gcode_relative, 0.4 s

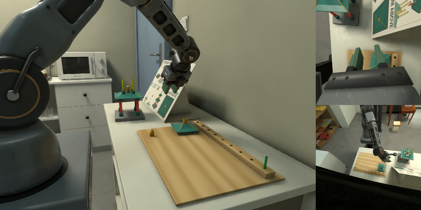R 490 341 173, -10 59 -80, 98 18 1, 32. Base. Camera 211 -394 320, 29 92 -27, 96 -30 0

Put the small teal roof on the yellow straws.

G91 G1 X40.2 Y-61.3 Z-45.4 A0.2 B0.0 C-0.4 S31.9
